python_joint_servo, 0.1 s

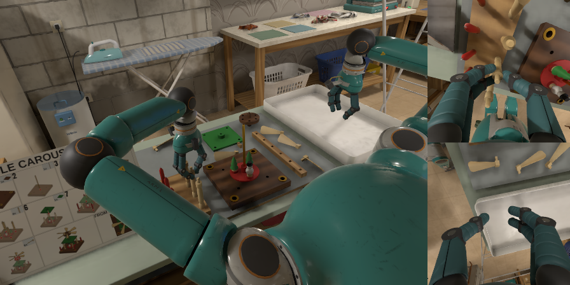R joints 131 121 -71 127 -68 104 -126, 354 -405 202, 12 -8 -99, 95 -29 14, 32, tips 0 -25 145, 12 24 146, -12 24 147. L joints 139 61 -91 102 -68 85 -17, 497 101 129, 1 0 -100, 9 -100 0, 8, tips 0 14 145, 12 -13 146, -12 -10 146. Torso joints 345. Base. Camera -108 403 671, 70 -45 -55, -58 -81 -8
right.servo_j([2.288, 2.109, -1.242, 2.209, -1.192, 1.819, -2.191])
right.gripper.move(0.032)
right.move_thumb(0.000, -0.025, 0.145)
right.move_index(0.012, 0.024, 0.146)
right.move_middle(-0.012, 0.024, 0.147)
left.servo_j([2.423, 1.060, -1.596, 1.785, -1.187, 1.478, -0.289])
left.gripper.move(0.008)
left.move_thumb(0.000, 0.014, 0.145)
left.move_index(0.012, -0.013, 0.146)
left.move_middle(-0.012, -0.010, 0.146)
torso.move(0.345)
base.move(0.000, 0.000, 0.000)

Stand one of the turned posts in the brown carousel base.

right.gripper.move(0.033)
right.move_middle(-0.012, 0.025, 0.147)
left.gripper.move(0.000)
left.move_thumb(0.000, 0.003, 0.141)
left.move_index(0.012, -0.004, 0.143)
left.move_middle(-0.012, -0.002, 0.143)
